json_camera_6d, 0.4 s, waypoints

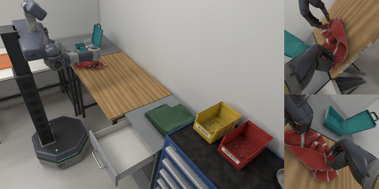R -506 -365 1913, 6 75 66, -27 -62 73, 29, tips 15 25 125, 21 69 125, 4 69 125, -12 69 122, -28 71 109. L -684 -321 1951, -4 71 70, -93 23 -28, 0, tips 17 -45 121, 23 -59 126, 5 -56 125, -12 -51 122, -28 -53 109. Base. Camera 1857, 8 -77 -63
{"right": {"position": [-0.506, -0.365, 1.913], "rotation": [-0.961, 0.223, -0.164, -0.270, -0.624, 0.733], "gripper": 0.029, "thumb": [0.015, 0.025, 0.125], "index": [0.021, 0.069, 0.125], "middle": [0.004, 0.069, 0.125], "ring": [-0.012, 0.069, 0.122], "little": [-0.028, 0.071, 0.109]}, "left": {"position": [-0.684, -0.321, 1.951], "rotation": [0.359, 0.668, -0.652, -0.933, 0.227, -0.280], "gripper": 0.000, "thumb": [0.017, -0.045, 0.121], "index": [0.023, -0.059, 0.126], "middle": [0.005, -0.056, 0.125], "ring": [-0.012, -0.051, 0.122], "little": [-0.028, -0.053, 0.109]}, "base": [0.000, 0.000, 0.000]}

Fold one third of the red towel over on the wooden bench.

{"right": {"position": [-0.500, -0.380, 1.900], "rotation": [-0.961, 0.222, -0.164, -0.269, -0.624, 0.734], "gripper": 0.036, "thumb": [0.015, 0.022, 0.125], "index": [0.021, 0.073, 0.125], "middle": [0.004, 0.072, 0.125], "ring": [-0.012, 0.072, 0.122], "little": [-0.028, 0.075, 0.109]}, "left": {"position": [-0.684, -0.319, 1.952], "rotation": [0.358, 0.668, -0.652, -0.933, 0.225, -0.282], "gripper": 0.000, "thumb": [0.021, -0.075, 0.103], "index": [0.019, -0.035, 0.115], "middle": [0.005, -0.045, 0.120], "ring": [-0.012, -0.051, 0.122], "little": [-0.028, -0.054, 0.109]}, "base": [0.000, 0.000, 0.000]}
